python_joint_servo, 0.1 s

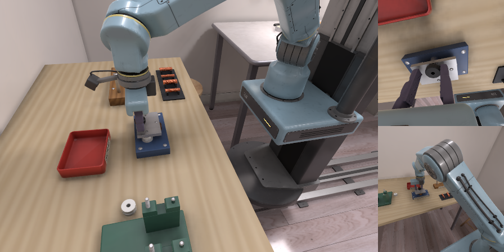R joints -42 47 -37 80 9 74 160, 617 211 63, 0 0 -100, -1 -100 0, 38. Torso joints 411. Base. Camera 609 643 384, -20 -74 -64, -97 23 4
arm.servo_j([-0.727, 0.824, -0.645, 1.398, 0.157, 1.283, 2.797])
arm.gripper.move(0.038)
torso.move(0.411)
base.move(0.000, 0.000, 0.000)

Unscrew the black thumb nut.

arm.gripper.move(0.013)
